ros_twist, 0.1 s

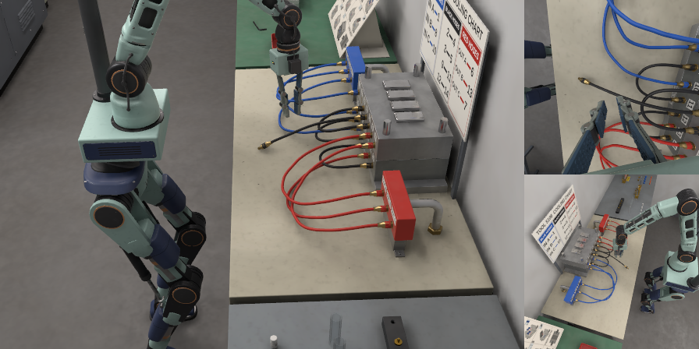R 474 41 154, 4 -9 -99, 94 34 1, 24. Base. Camera 384 -1483 1095, 0 79 -61, 100 -2 -3

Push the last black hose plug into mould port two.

twist: {linear: {x: -0.133, y: 0.018, z: -0.023}, angular: {x: -0.11, y: -0.05, z: 1.26}}
gripper: {position: 0.024}
cmd_vel: {linear: {x: 0.000, y: 0.000}, angular: {z: 0.00}}
